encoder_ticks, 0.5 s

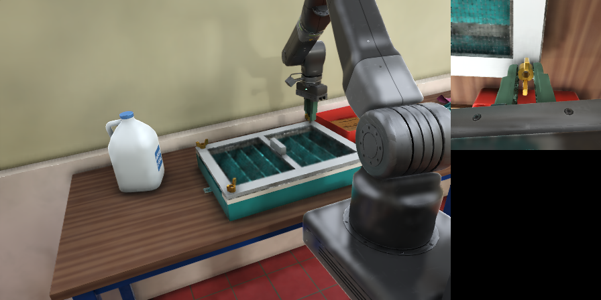R joints 12 54 70 0 55 -110, 623 -186 101, 0 0 -100, 99 14 0, 18. Torso joints 448. Base. Camera -301 420 533, 86 -25 -45, -33 -94 -9
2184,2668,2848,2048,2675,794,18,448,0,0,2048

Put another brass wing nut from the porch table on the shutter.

2184,2676,2850,2048,2665,795,0,448,0,0,2048
